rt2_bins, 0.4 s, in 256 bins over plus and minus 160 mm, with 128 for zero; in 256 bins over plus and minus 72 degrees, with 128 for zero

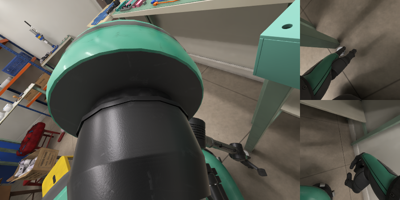R 348 -201 451, -33 1 -94, 88 -35 -31, 5, tips 18 32 106, 18 61 108, 7 44 74, -10 40 66, -21 39 60. L 279 143 60, -56 -26 -79, -72 -32 61, 48, tips 69 -88 86, 35 -146 93, 6 -155 100, -23 -148 94, -49 -123 83. Base. Head 80 49. Camera 224 77 980, -28 65 -71, 84 -18 -50

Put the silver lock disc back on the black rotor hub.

0 128 128 128 128 128 128 241 128 128 128 128 128 128 128 128 128 128 128 128 128 128 128 124 126 135 128 128 128 127 128 128 128 128 128 128 128 128 128 128 128 128 128 128 128 128 128 128 128 128
